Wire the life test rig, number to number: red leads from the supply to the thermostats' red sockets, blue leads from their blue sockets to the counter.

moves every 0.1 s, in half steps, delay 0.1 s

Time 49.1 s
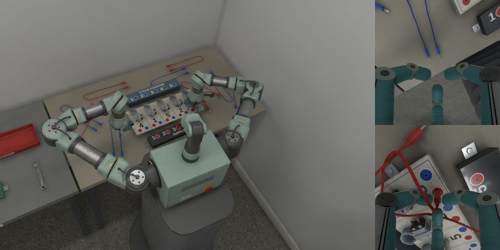C554 R551870540500600500449500414018t500483633i515508633m485509632e618802518 L457839468500600500590500544023t500520632i517490632m483490632e403779424

Rm504498500
Rt500505500i496498500m504498500
Rt500501499i497498498m503498498
Rt500507496i490494493m510494493
Rt500502499i497498498m503498498
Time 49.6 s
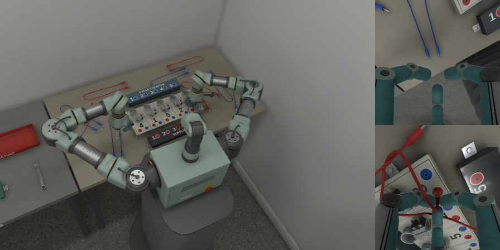C554 R551870540500600500449500414008t500488632i510506632m489507632e618802518 L457839468500600500590500544023t500520632i517490632m483490632e403779424

R501498498t500506497i492495495m508495495
R501504498m506497497
R501510498t500503498i495497497m503498498
R501516498t500503499i496498498m502499499
R501522498t500502499
R501526498
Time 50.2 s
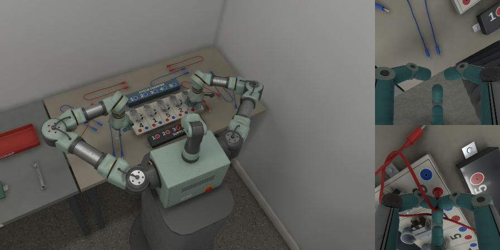C554 R551870540500600501449500414002t500490631i508505631m493504630e618802518 L457838468500600500590500544023t500520632i517490632m483490632e403779424

R501528498
R501522498
Rt500503499i495496498m504497498
R502518497498500499500t500506498i492495496m508495496
Rt500508496i489493493m510494493
